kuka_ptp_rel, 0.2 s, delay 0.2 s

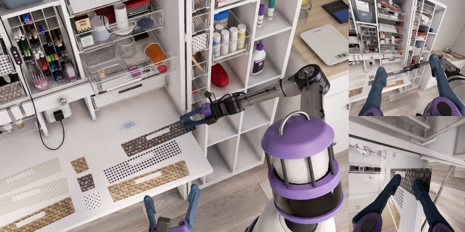R joints 52 84 -89 92 33 17 -47, 516 -489 31, 82 36 -44, -40 -18 -90, 29. L joints 71 29 -6 133 -91 78 48, 328 99 546, 35 -93 -7, -85 -35 39, 100. Torso joints 165. Camera 128 528 1421, 25 -58 -78, -93 -36 -3

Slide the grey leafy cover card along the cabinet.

R: PTP_REL {A1 2.07, A2 -0.32, A3 -0.21, A4 0.88, A5 -3.69, A6 -1.96, A7 4.11}
R: GRIP(29.6)
L: PTP_REL {A1 -0.07, A2 -0.02, A3 -0.03, A4 -0.05, A5 -0.03, A6 -0.02, A7 -0.08}
